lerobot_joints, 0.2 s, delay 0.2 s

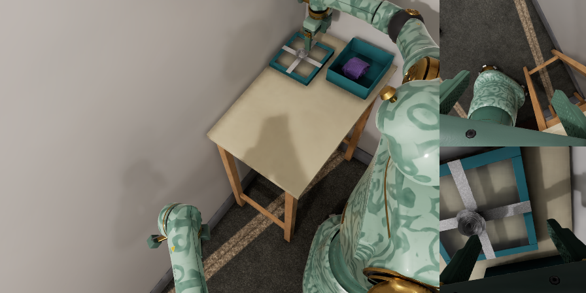R joints 20 64 -6 66 98 -106 34, 379 -638 74, -1 1 -100, -34 -94 -1, 88. L joints 87 41 -87 98 117 -107 115, 491 199 182, 0 0 -100, 41 -91 0, 110. Torso joints 358. Base. Camera 227 328 1161, 28 -37 -89, -93 -34 -15
{"right_j1.pos": 19.5, "right_j2.pos": 64.2, "right_j3.pos": -6.4, "right_j4.pos": 65.6, "right_j5.pos": 97.8, "right_j6.pos": -106.3, "right_j7.pos": 34.1, "right_grip.pos": 80, "left_j1.pos": 87.5, "left_j2.pos": 41.1, "left_j3.pos": -87.0, "left_j4.pos": 98.1, "left_j5.pos": 117.2, "left_j6.pos": -106.8, "left_j7.pos": 115.0, "left_grip.pos": 100, "t1.pos": 358.1, "forward.pos": 0.0, "left.pos": 0.0, "turn_left.pos": 0.0}

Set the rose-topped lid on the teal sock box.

{"right_j1.pos": 21.2, "right_j2.pos": 62.7, "right_j3.pos": -8.9, "right_j4.pos": 70.9, "right_j5.pos": 97.4, "right_j6.pos": -107.3, "right_j7.pos": 40.4, "right_grip.pos": 80, "left_j1.pos": 87.5, "left_j2.pos": 41.1, "left_j3.pos": -87.0, "left_j4.pos": 98.2, "left_j5.pos": 117.2, "left_j6.pos": -106.9, "left_j7.pos": 115.2, "left_grip.pos": 100, "t1.pos": 358.1, "forward.pos": 0.0, "left.pos": 0.0, "turn_left.pos": 0.0}
